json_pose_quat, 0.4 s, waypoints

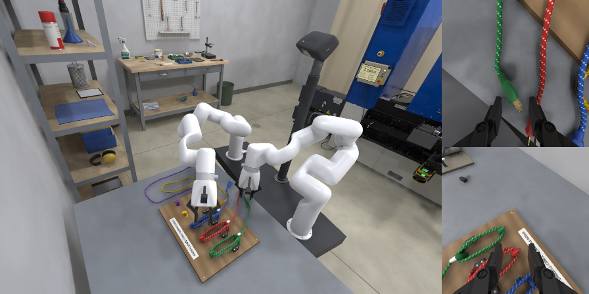R 542 215 143, 31 64 -70, 90 -43 0, 41. L 238 90 30, 13 16 -98, 79 -61 0, 43. Camera 770 698 858, -41 -72 -56, -89 45 8
{"right": {"position": [0.542, 0.215, 0.143], "rotation": [0.205, -0.781, -0.492, -0.325], "gripper": 0.041}, "left": {"position": [0.238, 0.090, 0.030], "rotation": [0.046, -0.893, -0.437, -0.093], "gripper": 0.043}}

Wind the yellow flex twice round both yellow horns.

{"right": {"position": [0.491, 0.122, 0.132], "rotation": [0.151, -0.841, -0.425, -0.299], "gripper": 0.046}, "left": {"position": [0.239, 0.090, 0.058], "rotation": [0.047, -0.893, -0.438, -0.093]}}
